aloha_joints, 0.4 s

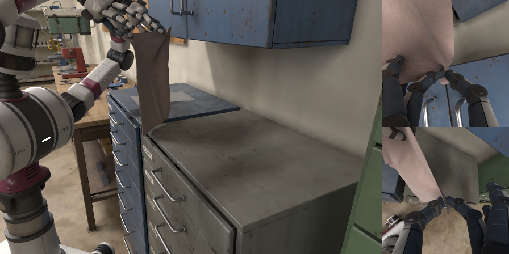R joints 168 -13 92 55 -63 -89 104, 401 197 1449, 68 21 -70, 68 -52 51, 0, tips 0 -7 145, 23 78 145, 0 6 148, -23 78 145. L joints 164 64 95 103 85 114 123, 422 426 1451, 78 28 -56, -19 96 21, 0, tips 0 8 145, 23 -77 145, 0 -7 148, -23 -77 145. Torso joints 185. Camera 875 -611 1489, -29 89 -36, 95 31 0
[2.856, 1.112, 1.654, 1.795, 1.482, 1.984, 2.140, 0.00, 0.000, 0.008, 0.145, 0.023, -0.077, 0.145, 0.000, -0.007, 0.148, -0.023, -0.077, 0.145, 2.926, -0.227, 1.598, 0.964, -1.098, -1.556, 1.806, 0.00, 0.000, -0.007, 0.145, 0.023, 0.078, 0.145, 0.000, 0.006, 0.148, -0.023, 0.078, 0.145, 0.185]

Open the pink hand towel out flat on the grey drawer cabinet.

[2.856, 1.121, 1.654, 1.797, 1.479, 1.985, 2.183, 0.00, 0.000, -0.009, 0.137, 0.023, -0.076, 0.145, 0.000, 0.020, 0.133, -0.023, -0.076, 0.145, 2.918, -0.251, 1.626, 0.931, -1.136, -1.593, 1.804, 0.00, 0.000, 0.026, 0.123, 0.023, 0.078, 0.145, 0.000, -0.041, 0.108, -0.023, 0.078, 0.145, 0.185]
